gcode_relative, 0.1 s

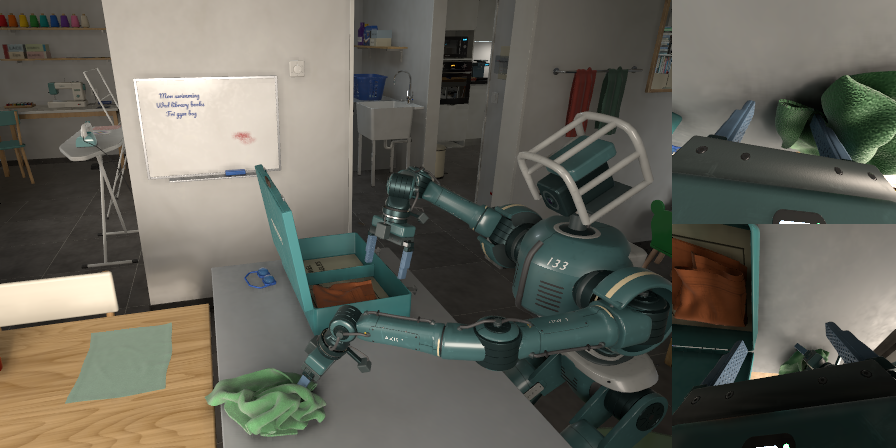R 452 -159 1004, 20 8 -98, -41 91 -1, 110. L 684 -22 801, 34 -32 -88, 70 71 1, 78. Base. Camera 857 884 1550, -24 -90 -36, -97 26 0

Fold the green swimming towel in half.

T2 G91 G1 X-0.6 Y-0.4 Z-0.2 A0.0 B0.0 C0.0 S71.4
